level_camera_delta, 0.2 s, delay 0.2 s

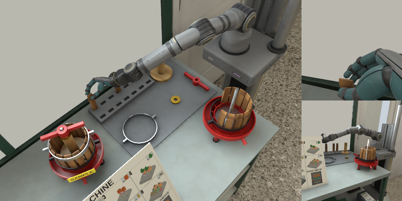R -309 904 708, -60 56 -57, -69 0 73, 17, tips 13 25 105, 20 55 105, 5 54 105. Base. Camera 1024, -5 80 59, 100 6 0

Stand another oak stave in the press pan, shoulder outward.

R500508500500500500486t500507500i500493500m500491500 B500500500
